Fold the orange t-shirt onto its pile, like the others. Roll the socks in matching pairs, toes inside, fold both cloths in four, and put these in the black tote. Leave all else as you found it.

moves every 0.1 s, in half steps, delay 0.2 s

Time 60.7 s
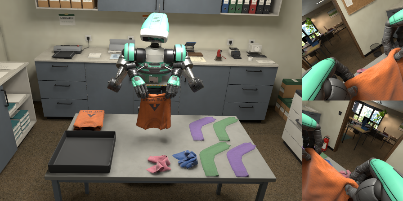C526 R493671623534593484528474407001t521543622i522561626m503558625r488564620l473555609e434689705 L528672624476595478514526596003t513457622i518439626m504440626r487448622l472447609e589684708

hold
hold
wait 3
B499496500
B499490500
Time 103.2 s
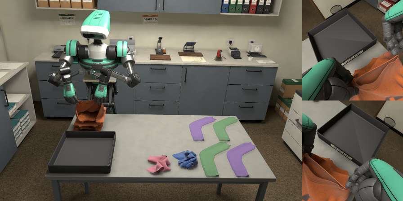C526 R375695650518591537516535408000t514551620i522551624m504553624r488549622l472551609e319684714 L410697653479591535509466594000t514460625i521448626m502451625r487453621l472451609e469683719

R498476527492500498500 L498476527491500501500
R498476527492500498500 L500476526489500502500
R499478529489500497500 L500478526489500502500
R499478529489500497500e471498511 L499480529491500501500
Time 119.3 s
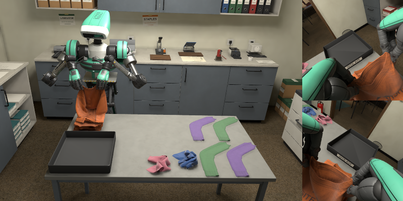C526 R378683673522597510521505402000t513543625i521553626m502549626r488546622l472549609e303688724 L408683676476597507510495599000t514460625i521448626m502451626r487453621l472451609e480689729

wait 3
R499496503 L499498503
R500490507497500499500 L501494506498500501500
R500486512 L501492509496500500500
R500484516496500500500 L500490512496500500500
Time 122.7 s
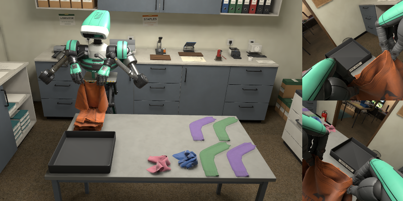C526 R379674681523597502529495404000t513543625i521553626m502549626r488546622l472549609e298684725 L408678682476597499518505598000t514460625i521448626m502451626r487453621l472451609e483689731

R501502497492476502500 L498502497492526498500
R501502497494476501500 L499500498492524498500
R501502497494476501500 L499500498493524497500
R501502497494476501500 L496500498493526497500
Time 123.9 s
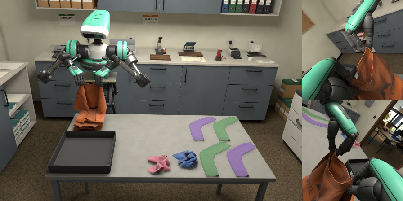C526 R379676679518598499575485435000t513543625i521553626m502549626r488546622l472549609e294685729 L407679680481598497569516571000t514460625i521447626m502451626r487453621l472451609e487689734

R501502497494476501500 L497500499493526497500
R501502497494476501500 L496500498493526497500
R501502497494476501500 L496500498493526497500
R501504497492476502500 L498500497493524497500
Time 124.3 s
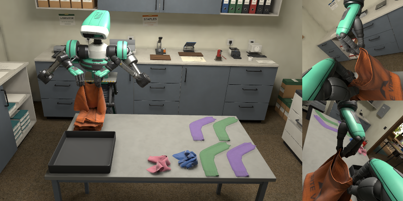C526 R379677678517598496587483453000t513543625i521553626m502549626r488546622l472549609e295684728 L407679679483598495583517554000t514460625i521447626m502451625r487453621l472451609e487688733

R502504499494480501500 L499502498494518499500
R502502499497486502500 L500500500497512499500
L500500500499506498500
hold
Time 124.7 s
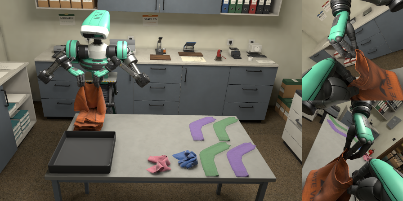C526 R379678677517598495593483467000t513543625i521553626m502549626r488546622l472549609e296684727 L406680678483598494590518540000t514460625i521447626m502451625r487453621l472451609e486688732

hold
hold
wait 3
R506498501500496500500 L506502499
R513496499500492500500 L513504499500496500500
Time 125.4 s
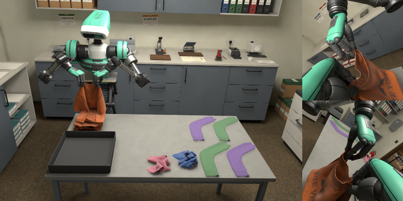C526 R379678677516599495594483470000t513543625i521553626m502549626r488546622l472549609e296684727 L406680678484598494591517538000t514460625i521447626m502451625r487453621l472451609e486687732

R522496498500490500500 L521506496500492500500
R528498497500488500500 L526510496502492499500
R530496496500486500500 L527512495501492497500
R528494497500486500500 L527510495501490497500
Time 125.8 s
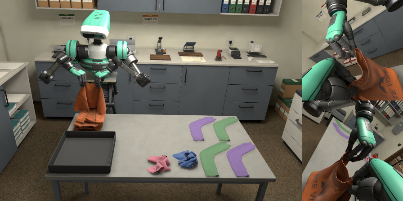C526 R383677677516599496595483475000t513543625i521553626m502549626r488546622l472549609e298684725 L410681678484599493590517541000t514460625i521447626m502451625r487453621l472451609e488688734

R528496497500486500500 L527510495501490497500
R528496497499486498500 L527512498501492497500
R528496497500486500500 L527510498502492499500
R527496498500486500500 L526510496502490499500
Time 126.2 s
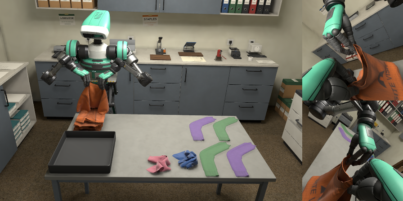C526 R389677676517599498597483485000t513543625i521553626m502549626r488546622l472549609e304683720 L416683676487599493587515547000t514460625i521447626m502451625r487453621l472451609e491688737

R522496498500490500500 L521508496
R516498500499494498500 L515506498499496498500
R507498500499496498500
L500500500500498500500
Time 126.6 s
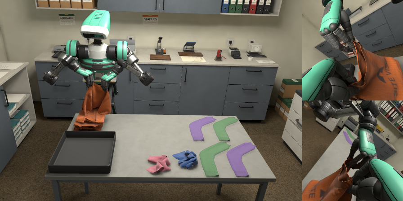C526 R395676675517599499598483494000t512543625i521553626m501550626r488546622l472549609e310682716 L421686676488599493584514552000t514460625i521447626m502451625r487453621l472451609e495688741

hold
L500498500
hold
hold
hold
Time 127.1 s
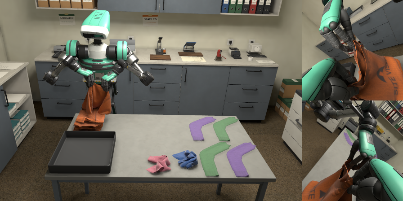C526 R395676675517598499598483495000t512543625i521553626m501550626r488546622l472549609e310682716 L421686676488599492584514553000t514460625i521447626m502451625r487453621l472451609e495688741

hold
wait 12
R501508494 L499498503499502503500
R500516488501502497500 L500494504498506504500
R498524485500504493500 L500492507497508507500
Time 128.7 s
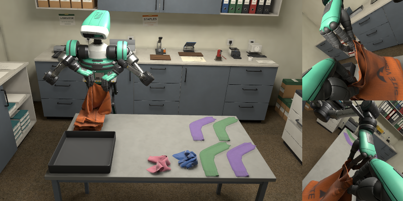C526 R395676675517598499598483495000t512543625i521553626m501550626r488546622l472549609e310682716 L421685676488599492584514553000t514460625i521447626m502451625r487453621l472451609e495688741

R497528483499506491500 L498490508495510508500
R498528482499506491500 L495488508495510510500
R497526483498506492500 L495488508495510510500
R496524486498506492500 L494490506495512510500
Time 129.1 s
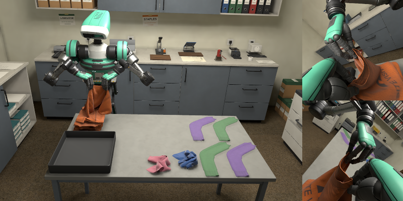C526 R395681672522597498597478492000t512543625i521553626m502550626r488546622l472549609e309685718 L421684677482598490586520547000t514460625i521447626m502451625r487453621l472451609e495689743

R494520487498506492500 L493488504495512510500
R494518490499506491500 L492488502496510509500
R493514493500506493500 L491490501497512507500
R490510495500508496500 L484490500498514504500
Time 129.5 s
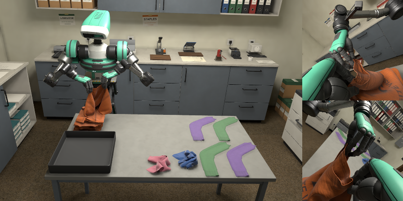C526 R394687668529596496595471487000t513543625i521553626m502550626r488546622l472549609e307689723 L419681678473596489588529538000t514460625i521447626m502451625r487453621l472451609e494691744

R482510494499510498500 L478488499498514501500
R476508496500512500500 L473488498500514500500
R472506496501512502500 L468490498500514500500
R472504496500512500500 L467492499500514500500
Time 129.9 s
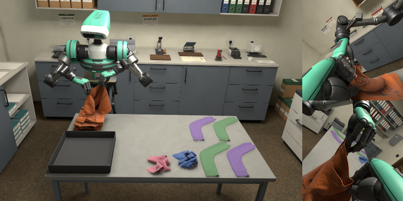C526 R391689667530595494593469482000t513543625i521553626m502549626r488546622l472549609e306691725 L415679678470595490590531530000t514460625i521447626m502451625r487453621l472451609e492691741

R470506497500512500500 L468494498500514500500
R471504499500512500500 L470496497500512500500
R473504498500512500500 L470498497501508497500
R473502498500514500500 L472498496501506497500
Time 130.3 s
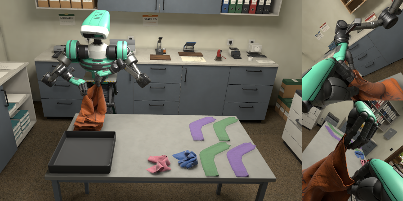C526 R385690666530595492591469473000t513543625i521553626m502549626r488546622l472549609e301691729 L408678677469595494593531520000t514460625i521447626m502451625r487453621l472451609e487690735

R470502497500514500500 L471498494499506498500
R471502499500512500500 L470500493499506498500
R471502499500512500500 L472498493501506497500
R476500499500510500500 L478500495501506497500
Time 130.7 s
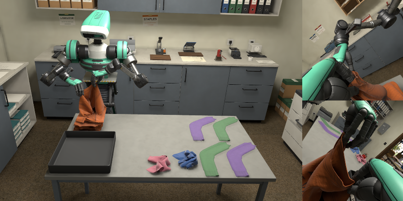C526 R379691666529595489588469465000t513543625i521553626m502549626r488546622l472549609e296692733 L402678676471596495594529515000t514460625i521447626m502451625r487453621l472451609e483689731

R483500499499508503500 L483498496
R493500500
hold
hold
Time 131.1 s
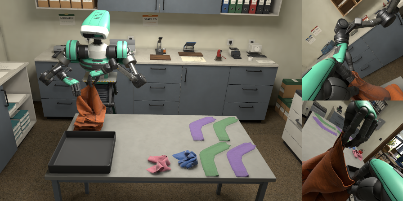C526 R374691665527595487586470458000t513543625i521553626m502549626r488546622l472549609e293691737 L397678675472596496595528512000t514460625i521447626m502451625r487453621l472451609e479687727

hold
hold
hold
L500500500
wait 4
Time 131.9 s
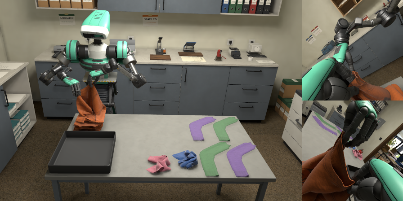C526 R374691665527595487586470459000t513543625i521553626m502549626r488546622l472549609e293691737 L398678675472596496595528512000t514460625i521447626m502451625r487453621l472451609e479687727

hold
R498498501 L501506497
R496500500499502498500 L500514493500498500500
R494502499 L500520488501496502500
R494502499500502500500 L501524486499494503500
R496502498 L501526483499494503500
R498504497500502500500 L503526482499494503500
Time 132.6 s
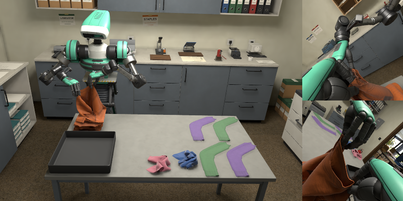C526 R374691665527595486585469458000t513543625i521553626m502549626r488546622l472549609e292692738 L398680674472596496595528514000t514460625i521447626m502451625r487453621l472451609e479688728

R500504496500504500500 L503526482499494503500
R499504494 L503524482498492501500
R499504494503504501500 L503522482500490500500
R500506493504506502500 L502520480503488498500
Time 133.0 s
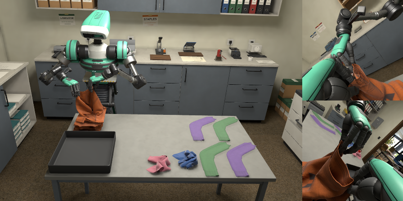C526 R373692664527595486585469456000t513543625i521553626m502549626r488546622l472549609e292692738 L398686670470595495594531518000t514460625i521447626m502451625r487453621l472451609e479691730

R505506490507506503500 L505518478505484497500
R507508484508506505500 L507518477506482494500
R507508481508506505500 L511518477506482494500
R509510480506506506500 L513516476506482494500
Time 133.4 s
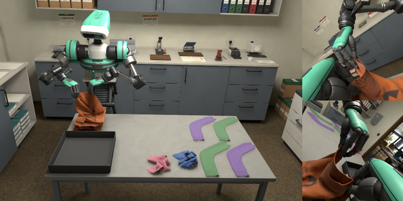C526 R373693663525596488583472453000t513543625i521553626m502549626r488546622l472549609e293691736 L399691666472596494592529527000t514460625i521447626m502451625r487453621l472451609e479692731

R508510479506508506500 L513516476506482494500
R510512478507508503500 L511516477506482494500
R510514478507508503500 L511516477506482494500
R510514478508506505500 L511516477506480494500
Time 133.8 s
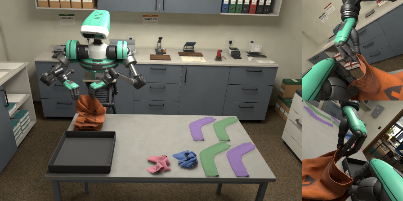C526 R375696658521597492582478447000t513543625i521553626m502549626r488546622l472549609e297691732 L401695660477597495588523540000t514460625i521447626m502451625r487453621l472451609e479691730

R507512477509510506500 L511516477510480494500
R508512479511512507500 L510518478512480493500
R506516480512514509500 L508518479514480492500
R508516479512514509500 L507518477514478492500
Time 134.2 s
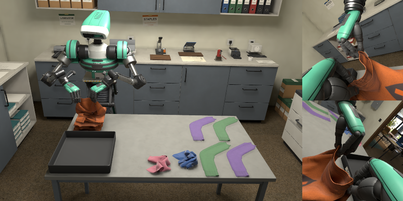C526 R377699654517598497579484441000t513543625i521553626m502549626r488546622l472549609e301690728 L404698655482598498583517554000t514460625i521447626m502451625r487453621l472451609e478690729

R508516479514516508500 L509516476514478492500
R508518479514516508500 L508520479514478492500
R505518478512514509500 L508518479514478492500
R506518480512514509500 L508518479514478492500
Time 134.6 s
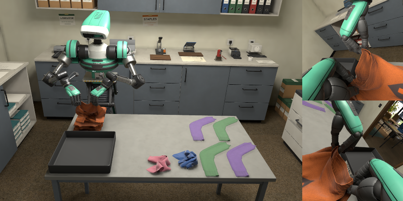C526 R378703649511599507572497431000t513543625i521553626m502549626r488546622l472549609e307688722 L406703650488599507572504569000t514460625i521447626m502451625r487453621l472451609e475688725

R505520478514516508500 L505520478514478492500
R508520479514514508500 L505520478514480492500
R506516482511512507500t506533484 L506516482510484494500
R504510488506508506500 L503508489507488496500
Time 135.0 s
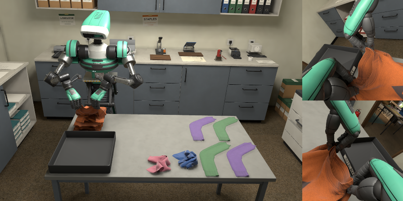C526 R379706645507599515565507424000t513543625i521553626m502549626r488546622l472549609e312686718 L408707646492599514561493579000t514460625i521447626m502451625r487453621l472451609e472686722

R502506496502504503500 L502504496
hold
hold
hold
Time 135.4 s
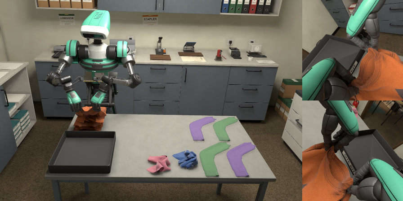C526 R380709642504598520560514421000t513543625i521553626m502549626r488546622l472549609e316684716 L409709644494598520554486583000t514460625i521447626m502451625r487453621l472451609e470685720

R497504495503504501500 L500504496504496500500
R496508490507510500500 L499508491509490499500
R496514486511516503500 L499512487511484498500
R495518484514518503500 L502518485512482497500
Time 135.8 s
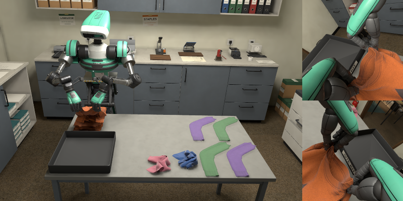C526 R379710642504598521559515420000t513543625i521553626m502549626r488546622l472549609e316684715 L409710643494598521553486584000t514460625i521447626m502451625r487453621l472451609e469685720

R495520484514520503500 L502520485513480499500
R495518484513520502500 L501520486513480499500
R496520486514520503500 L499520487513480499500
R496520486514520503500 L499520487513480499500
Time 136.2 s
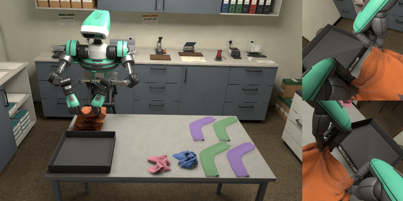C526 R378713639505595530548524415000t513544625i521553627m502549626r488546622l472549609e319683713 L409713640492595529541477588000t514460625i521447626m502451625r487453621l472451609e465683718

R497520488514520503500 L500520488513480499500
R495522489513520502500 L501522490513480499500
R496522490511518503500 L501524490513482499500
R495522491511518503500 L501524490512484497500
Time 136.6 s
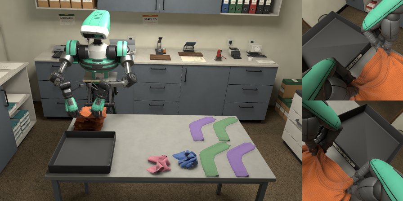C526 R378717636509592539534534412000t513544625i521553627m502549626r488546622l472549609e324681711 L409718638488592537528467590000t514460625i521447626m502451625r487453621l472451609e460681715

R496522493511516503500 L500522493512484497500
R496522493511516503500 L501522494512484500500
R499518494511514503500 L500518496509488499500
R498512497 L501512497506492499500
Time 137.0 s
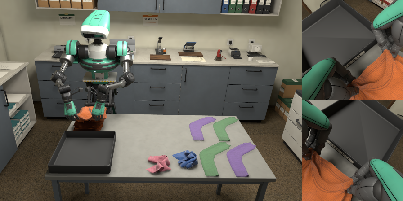C526 R377723634513588546521543412000t513544625i521553627m502549626r488546622l472549609e329679709 L409723636483588545514457589000t514459625i521447626m502451625r487453621l472451609e455679713

R500504500503504501500 L499506498
L498502501500498500500
hold
R500500500
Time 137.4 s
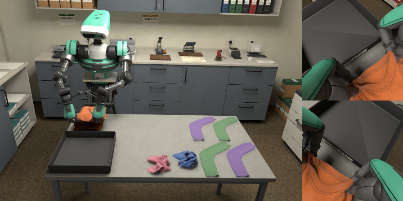C526 R377725634515586549516547413000t513544625i521553627m502549626r488546622l472549609e331678709 L409726636481586548509453588000t514459625i521447626m502451625r487453621l472451609e453678712

hold
hold
hold
R500486504497500499500 L502486503498500501500
R502472508492498498500 L501472506494500501500
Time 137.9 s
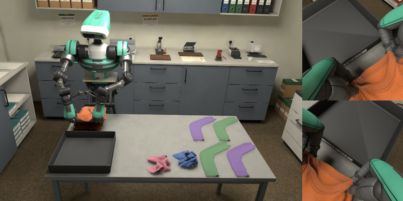C526 R377725634515586549515547413000t513544625i521553627m502549626r488546622l472549609e331678709 L409726636481586547509454588000t514459625i521447626m502451625r487453621l472451609e453678713

R503456512489498497500 L502458511489502502500
R502446515486498497500 L502448515487502501500
R502442515485498498500 L503444517485502502500
R502444515486498497500 L502444515485502502500
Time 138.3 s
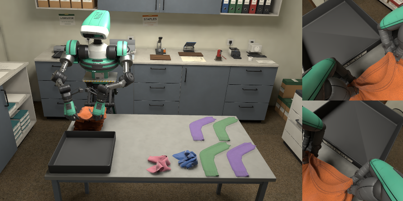C526 R377718635516589544517541410000t513544625i521553627m502549626r488546622l472549609e325680711 L409719637480588542510459591000t514459625i521447626m502451625r487453621l472451609e459681715

R502444515485498495500 L502444515485502502500
R502444515485498495500 L501444513485504502500
R499442514485498498500 L499444514485502502500e528496507
R498442513485498498500 L499444514482502502500
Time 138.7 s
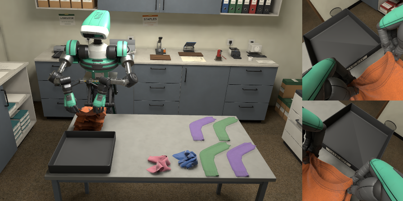C526 R378707638518593533519530406000t513544625i521553627m502549626r488546622l472549609e319682713 L409707640479593532512470595000t514459625i521447626m502451625r487453621l472451609e465682717

R499444514483500496500 L499444514482500502500
R499444514482500494500 L500444516483500503500
R498444515482500494500 L502444515483500503500
R499444514482500497500 L499444514482500502500
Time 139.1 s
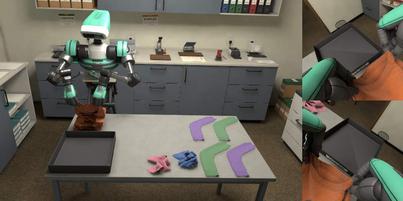C526 R378695641520596521520517404000t513543625i521553626m502549626r488546622l472549609e315682714 L409696642478596519513483598000t514459625i521447626m502451625r487453621l472451609e470682718

R498444513482500497500e479490501 L499444514482500502500
R500442512482500494500 L501442513482500504500
R499442510482500494500 L500442512482500504500
R498442508483500496500 L501444509482500502500
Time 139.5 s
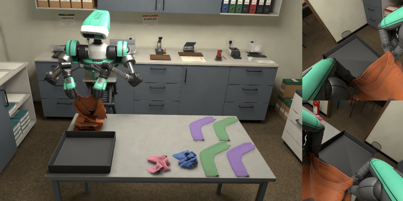C526 R378683643522597508521503402000t513543625i521553626m502549626r488546622l472549609e311680715 L409684645477597506513497599000t514459625i521447626m502451625r487453621l472451609e473681719

R499444506482498497500 L500444504482500502500
R499444503482498497500 L501444502482500502500
R498444501482500494500 L501444502480500503500
R500444500482500494500 L501444502482500504500
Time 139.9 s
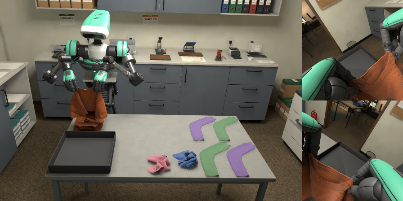C526 R378670644525597495521489403000t513543625i521553626m502549626r488546622l472549609e309678715 L409671646475596493513511599000t514459625i521447626m502451625r487453621l472451609e475679719

R500444500481500495500 L500444500483500503500
R501442497481500495500 L501444497482500502500
R501444497482500497500 L501444497480500503500
R501446497482500497500 L501444497480500503500
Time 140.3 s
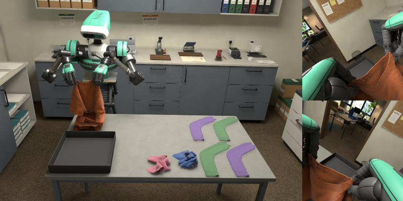C526 R378660644528595483521477405000t513543625i521553626m502549626r488546622l472549609e308677714 L409661645473594481513523597000t514459625i521447626m502451625r487453621l472451609e475678718

R501444497481500495500 L501444497480500503500
R500444496482500494500 L501444497480500503500
R500444496482500494500 L501446497482500502500
R500444496481500495500 L501444494482500502500
